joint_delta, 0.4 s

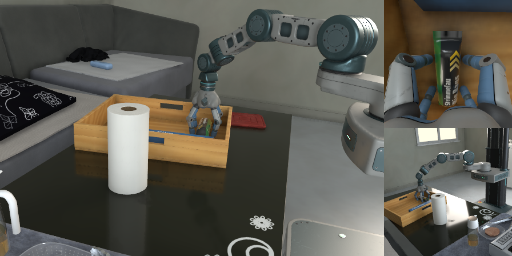R joints 31 4 82 48 0 50 1, 617 -376 35, 0 0 -100, 81 -59 0, 95, tips 0 -58 157, 57 0 158, 0 57 157, -57 0 157. Torso joints 370. Camera 331 920 525, 23 -91 -35, -96 -28 7

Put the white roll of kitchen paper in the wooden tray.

R492505445557500498503507t500495500i506500500m500506500r495500500
